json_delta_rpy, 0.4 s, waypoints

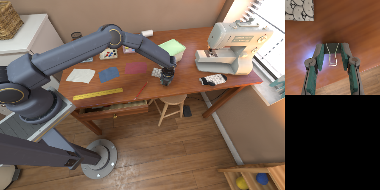R 654 -254 778, 24 9 -97, 37 -93 0, 31. Camera 166 -419 1393, 44 31 -84, 58 -81 0

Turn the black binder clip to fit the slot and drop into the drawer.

{"arm": {"position": {"x": -11.9, "y": 4.3, "z": 25.8}, "rotation": {"roll": 0.4, "pitch": -0.6, "yaw": -6.0}, "grip": 0.26}}
